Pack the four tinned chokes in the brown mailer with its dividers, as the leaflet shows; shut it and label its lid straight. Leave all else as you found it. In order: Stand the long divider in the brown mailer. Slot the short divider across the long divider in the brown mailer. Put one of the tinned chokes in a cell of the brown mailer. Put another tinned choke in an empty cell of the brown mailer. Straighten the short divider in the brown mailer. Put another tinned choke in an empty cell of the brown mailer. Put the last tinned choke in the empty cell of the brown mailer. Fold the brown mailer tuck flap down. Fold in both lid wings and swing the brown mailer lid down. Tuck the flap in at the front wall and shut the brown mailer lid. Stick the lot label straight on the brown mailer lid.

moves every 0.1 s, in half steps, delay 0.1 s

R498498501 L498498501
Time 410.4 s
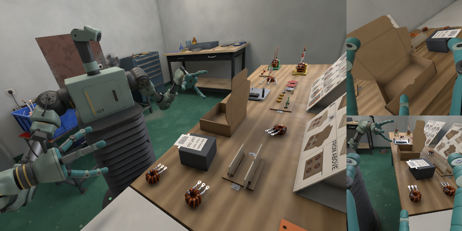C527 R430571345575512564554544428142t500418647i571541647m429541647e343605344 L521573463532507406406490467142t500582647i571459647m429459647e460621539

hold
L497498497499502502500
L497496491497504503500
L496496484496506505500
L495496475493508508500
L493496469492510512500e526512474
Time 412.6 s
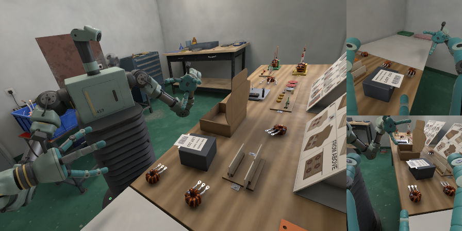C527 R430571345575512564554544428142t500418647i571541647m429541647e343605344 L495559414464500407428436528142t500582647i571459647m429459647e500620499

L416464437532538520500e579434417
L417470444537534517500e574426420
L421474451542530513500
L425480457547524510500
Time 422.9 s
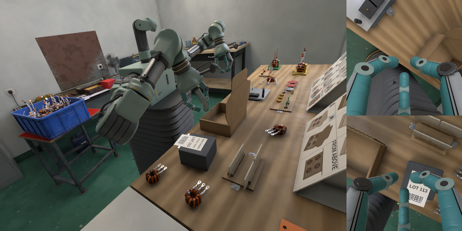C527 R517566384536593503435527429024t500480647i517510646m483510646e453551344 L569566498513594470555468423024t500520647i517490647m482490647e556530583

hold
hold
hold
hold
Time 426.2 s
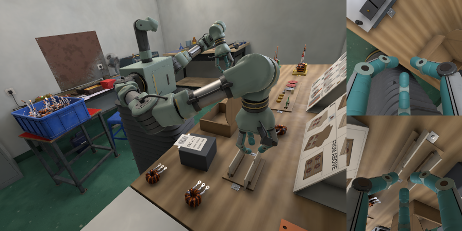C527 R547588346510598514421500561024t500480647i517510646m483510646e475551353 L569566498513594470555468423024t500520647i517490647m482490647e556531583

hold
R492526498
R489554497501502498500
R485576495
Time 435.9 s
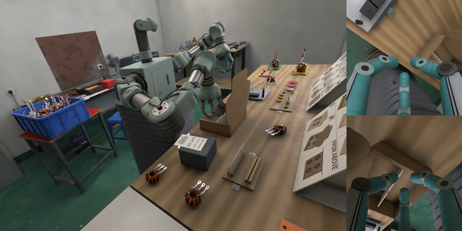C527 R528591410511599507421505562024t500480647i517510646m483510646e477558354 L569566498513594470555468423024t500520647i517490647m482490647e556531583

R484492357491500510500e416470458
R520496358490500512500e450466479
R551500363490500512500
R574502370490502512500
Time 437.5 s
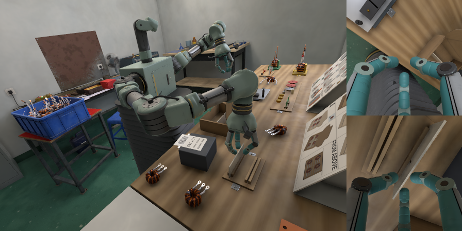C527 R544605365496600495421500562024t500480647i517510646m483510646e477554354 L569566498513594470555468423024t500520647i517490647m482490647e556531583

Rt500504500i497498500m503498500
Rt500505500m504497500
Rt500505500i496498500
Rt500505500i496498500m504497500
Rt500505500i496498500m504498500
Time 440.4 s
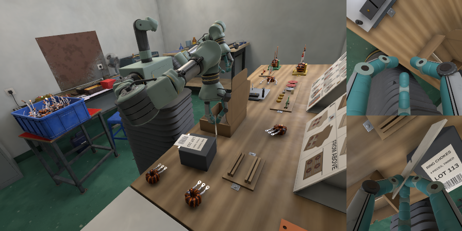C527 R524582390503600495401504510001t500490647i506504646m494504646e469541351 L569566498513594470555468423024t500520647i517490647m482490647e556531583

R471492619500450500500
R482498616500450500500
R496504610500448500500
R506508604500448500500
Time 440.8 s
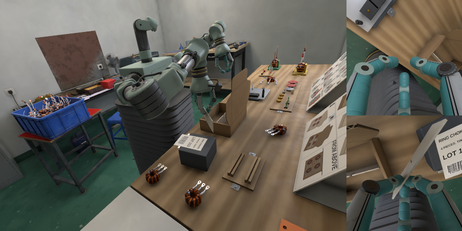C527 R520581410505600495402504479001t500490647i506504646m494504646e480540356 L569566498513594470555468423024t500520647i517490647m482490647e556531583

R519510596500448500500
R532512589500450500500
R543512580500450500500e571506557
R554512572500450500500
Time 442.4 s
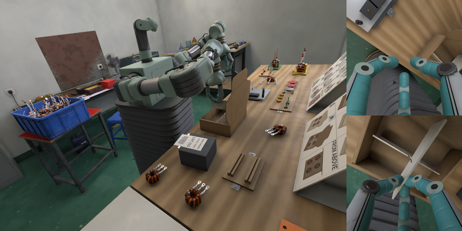C527 R541587438507600499438504421001t500490647i506504646m494504646e504539378 L569566498513594470555468423024t500520647i517490647m482490647e556531583

R494544500
R496544501
R496540501
R496536501
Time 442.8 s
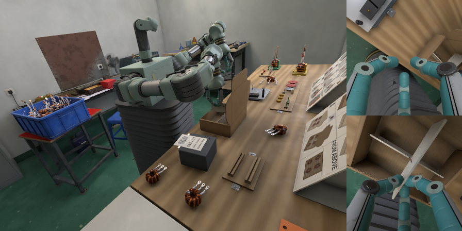C527 R541594439507600500438505421001t500490647i506504646m494504646e504544377 L569566498513594470555468423024t500520647i517490647m482490647e556531583

R496536499
R496536499e502538499
R496538499e501534498
R498538499e502536501 Le501498498
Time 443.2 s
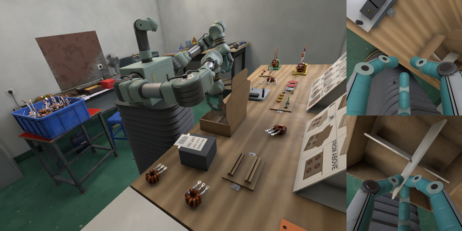C527 R541599439507600500438505421001t500490647i506504646m494504646e504549377 L569566498513594470555468423024t500520647i517490647m482490647e556531583

R498538499
R498532499
R498524499
hold
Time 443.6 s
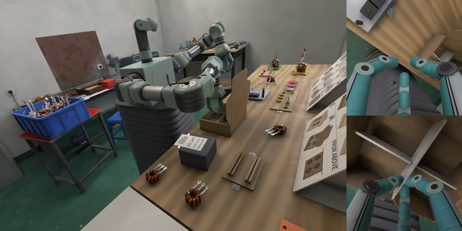C527 R541605439507600500438505421001t500490647i506504646m494504646e504553377 L569566498513594470555468423024t500520647i517490647m482490647e556530583

hold
hold
hold
Ri491494494m510494494 L519508472497506503500
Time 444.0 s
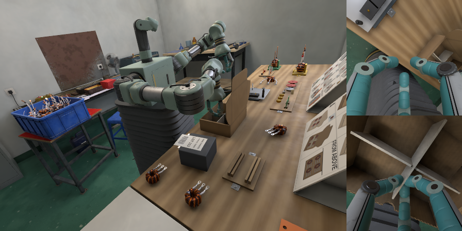C527 R541606439507600500439505421001t500490647i506504646m494504646e504554377 L569566498513594470555468423024t500520647i517490647m482490647e556530583

Rt500506496i494496495m506496496 L541520446493512508500
Rt500500499i501500499m499500499 L565534415492518514500
Rt500496500i506502501m494502501 L580542401489520516500
Rt500496500i507503501m493503501 L586544392487520515500
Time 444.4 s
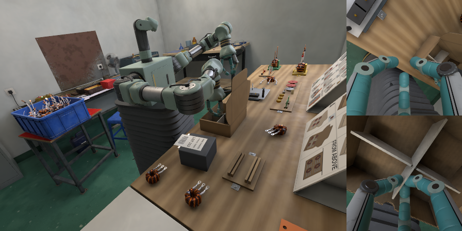C527 R541606439507600500438505421005t500488647i508505646m492505645e504554377 L577571488505594466551468420024t500520647i517490647m482490647e562531575

R496494499t500496500m493503501 L589546391487520515500
R496474501t500498500m497501501 L589544391488520513500
R496454501i501500500 L588544388488520511500e551520384
R496436501 L583542383489518507500e545518376
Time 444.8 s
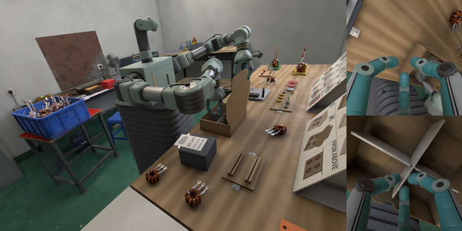C527 R541603439508600500438505421015t500485647i513508647m487508647e504552377 L593579469492591460544467416024t500520647i517490647m482490647e570534560

R496426499500502500500m501500500 L576542379490516505500
R490414491501512496500t500501500i499500500 L561542372493512504500
R481406480504522493500 L544542365495510503500
R461404455505534489500 L523542361498508499500
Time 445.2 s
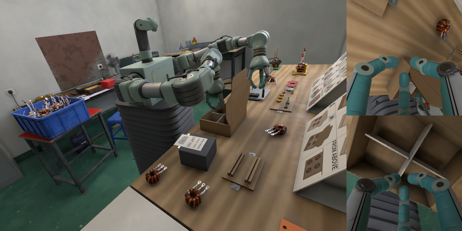C527 R540592438509600500435506424014t500485647i513507647m487508647e503544376 L602585452486589457539465415024t500520647i517490647m482490647e576537539

R444408429506542487500 L503540357501508496500
R431422404506546485500e410480417 L483538355504506495500
R424440390508548486500 L469536359504504495500
R425458380510548486500 L465532373504502495500
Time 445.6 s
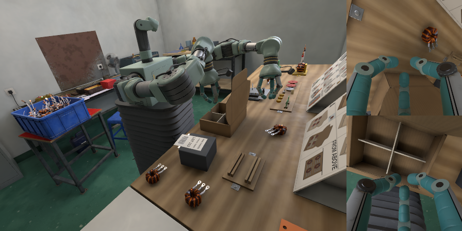C527 R532579425517599501420514441013t500486647i513507647m487508647e491539365 L602591430486590459535466413024t500520647i517490647m482490647e577540516

R429470374510548486500 L465526394504500495500
R436482372510548486500 L475516430
R442490372512548487500 L484508462
R449500372512548487500
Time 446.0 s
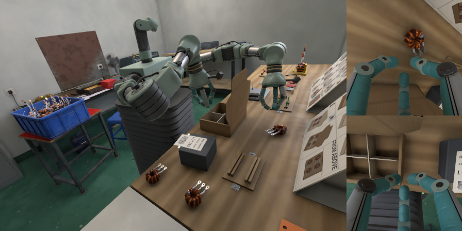C527 R522576405525597502409524465013t500486647i513507647m487508647e469542351 L598595416487591461534467412024t500520647i517490647m482490647e574542503

R453506371514548488500 L496498499
R453512369514546488500
R450518368514546488500
R447522369514544489500
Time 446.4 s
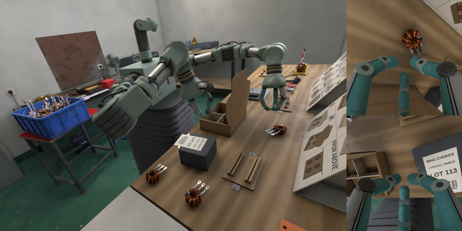C527 R514578382532595503406533494013t500486647i513507647m487508647e446549343 L598595415488591461535467412024t500520647i517490647m482490647e574542503

R448524380513540491500
R461518413509528492500
hold
R491502483501506498500
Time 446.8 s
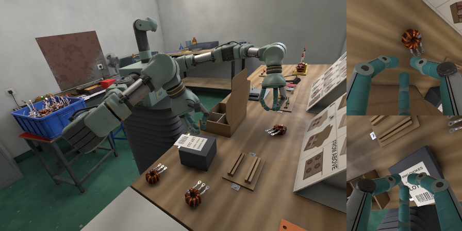C527 R508581369537593503407536509013t500486647i513507647m487508647e428553342 L597595415488591461534467412024t500520647i517490647m482490647e574542503

R499498498
hold
hold
hold
hold
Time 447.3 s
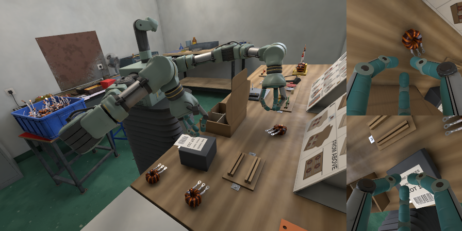C527 R509581368536593502407536510013t500486647i513507647m487508647e427553342 L598595415488591461535467412024t500520647i517490647m482490647e574542503

R500496506 L499498504
L500498506
hold
hold
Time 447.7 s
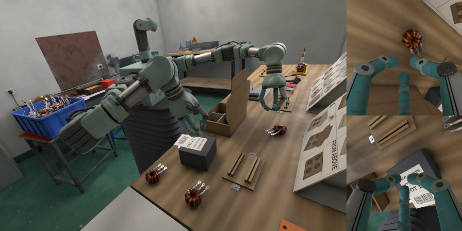C527 R509581369536593502407536510013t500486647i513507647m487508647e428553342 L598595416488591461534467412024t500520647i517490647m482490647e574542503

hold
hold
L497518491
L496540478500498500500
L495558467
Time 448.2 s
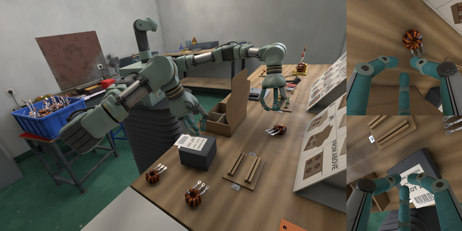C527 R509581369536593502407536510013t500486647i513507647m487508647e428553342 L598599414488591461535467412024t500520647i517490647m482490647e574543502

L496566463
L498562466500498500500
L498558470
L499550475
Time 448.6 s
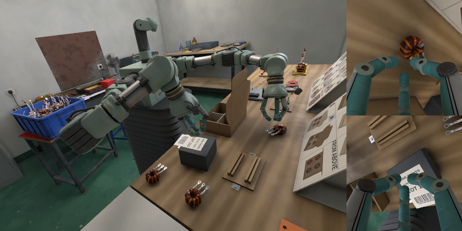C527 R509581369536593502407536510013t500486647i513507647m487508647e428553342 L598609408488591461536467412024t500520647i517490647m482490647e572550495

L498544479
L498528485
L498516493
hold
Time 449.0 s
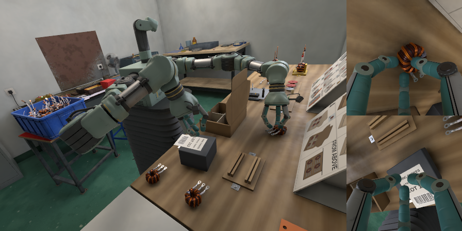C527 R509581369536593502407536510013t500486647i513507647m487508647e428553342 L598613405488591461536467413024t500519646i517490647m482490647e571553491

hold
hold
R501498502 Lm504502500
hold
Lm504503500
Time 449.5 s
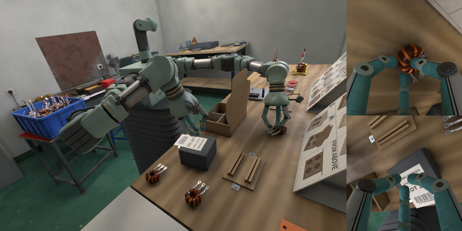C527 R509581369536593502407536510013t500486647i513507647m487508647e428553342 L598613405488591460536467413022t500519646i517490647m484491647e571554490

Lm505503500
Lt500498499i496503498m504502498
Lt500492497i488507495m511506494
Lt500486493i482511489m517510488
Lt500484492i480512488m519511487
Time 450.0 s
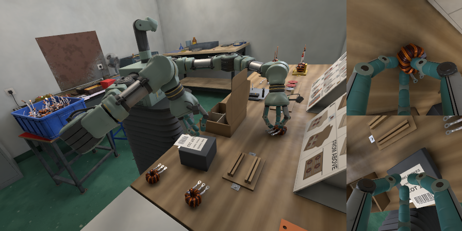C527 R509581369536593502407536510013t500486647i513507647m487508647e428553342 L598613405488591461536467413019t500519646i516490646m487492646e571554490

L497496503m518511488
L498484501t500486493m517511489
L497468503
L498450508499496498500t500491497i487509493m510509494
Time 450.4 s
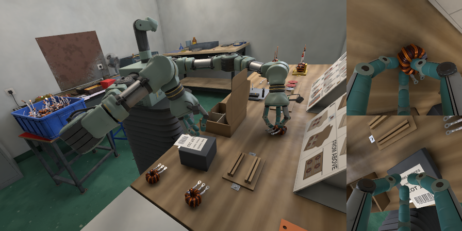C527 R509581369536593502407536510013t500486647i513507647m487508647e428553342 L598613405488591461536467413016t500518645i514491645m489492645e571553490

L499436516499494496500t500488495i491510494m509511493
L501420538502490494500t500486494i489511493m511512492
L503406559502488494500t500483492i488512492m513513491
L504392578502486494500i488512491
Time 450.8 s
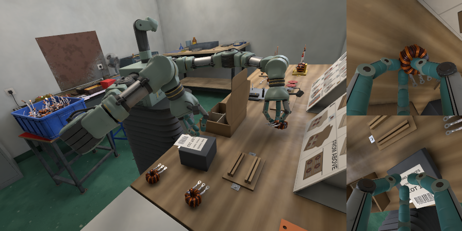C527 R509581369536593502407536510013t500486647i513507647m487508647e428553342 L598604408491592461538467414015t500519646i512491645m490492645e573545496

L502386592502486494500m512514490
L499384602503486497500t500484492
L495386607503486497500
L492388610503486497500i488512491m511515490
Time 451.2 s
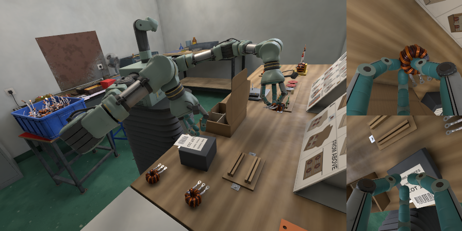C527 R509581369536593502407536510013t500486647i513507647m487508647e428553342 L599585423498592462544467417014t500519646i512492645m491492645e575534512

L489392614503486497500
L482394616506486495500
L475398618507486496500i489513492m510516491
L464404619507484496500
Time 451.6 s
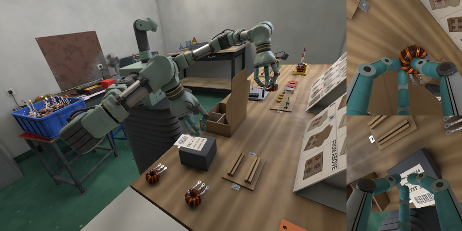C527 R509581369536593502407536510013t500486647i513507647m487508647e428553342 L597571438502593464549467419014t500519646i512492645m491492645e573523528

L452412617509482497500
L429430610514478496500
L409452596519474493500
L388488560523472492500i491512492m509516491
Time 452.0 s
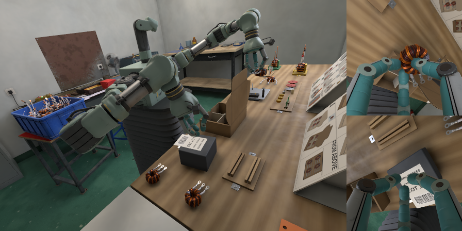C527 R509581369536593502407536510013t500486647i513507647m487508647e428553342 L590558456508595469556470423014t500519646i512492645m490493645e568515543

L377524520525470493500
L378554476526472495500
L387572445525474495500
L396580427522478496500e500486360
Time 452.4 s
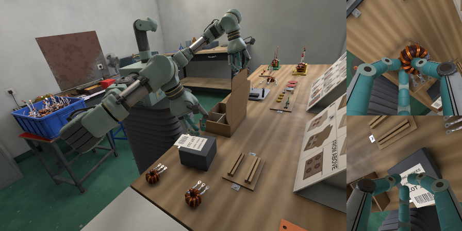C527 R509581369536593502407536510013t500486647i513507647m487508647e428553342 L570563458516598485568479430014t500520646i512492645m490493645e567510537

L406584416520480496500t500482491i492512493m508516491
L412584409518482495500
L418584404518482495500
L423584400516482494500i493513494m507516492
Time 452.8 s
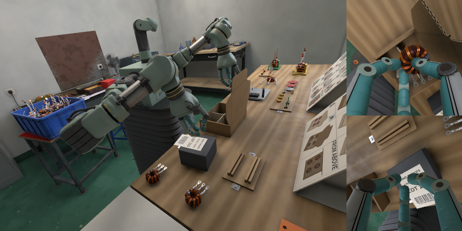C527 R509581369536593502407536510013t500486647i513507647m487508647e428553342 L556577445519598498575484435014t500520646i512492645m490494645e566509512

L427582401516484494500
L435574410514486494500
L446560423512488495500
L463538449
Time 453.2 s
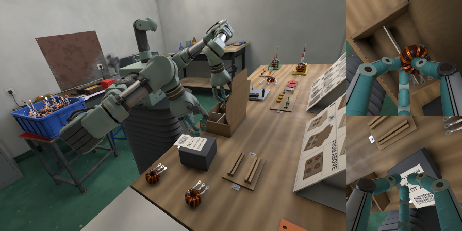C527 R509581369536593502407536510013t500486647i513507647m487508647e428553342 L547588431521597508579487440014t500520646i512493645m490494645e560515488

Li494513493m507515492
L492506493
L498500501
hold
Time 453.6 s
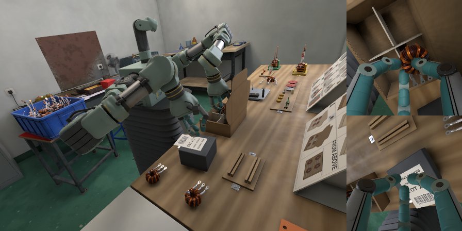C527 R509581369536593502407536510013t500486647i513507647m487508647e428553342 L544592426522597511581488442014t500520646i512493645m490494645e558517483

hold
hold
hold
L508512494497498497500t500481490i495514494
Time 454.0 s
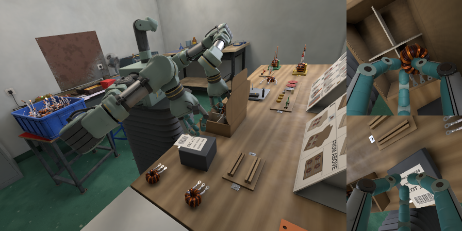C527 R509581369536593502407536510013t500486647i513507647m487508647e428553342 L544592426522597511581488442014t500520646i512493645m490494645e558517483

L515528486493496496500
L518544482491496495500
L517554486
L511558493495498496500
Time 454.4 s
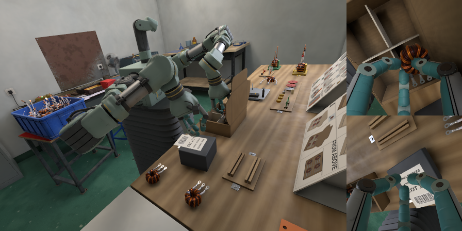C527 R509581369536593502407536510013t500486647i513507647m487508647e428553342 L546598424524597508581485444014t500520646i512493645m490494645e559521481

L506560500
L501558502
L501552504
L501536504
